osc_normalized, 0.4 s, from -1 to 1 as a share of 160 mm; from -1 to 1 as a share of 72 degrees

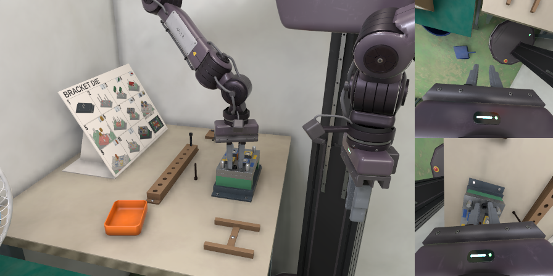R 131 -217 90, 0 0 -100, 67 -74 0, 17. L 298 139 185, 1 0 -100, -86 -50 0, 24. Camera 841 251 531, -72 -57 -39, -62 79 -1

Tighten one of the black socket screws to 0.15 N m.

[0.002, 0.003, -0.001, 0.003, 0.002, 0.689, 0.68, 0.000, 0.000, 0.000, 0.000, 0.000, 0.000, 0.56]
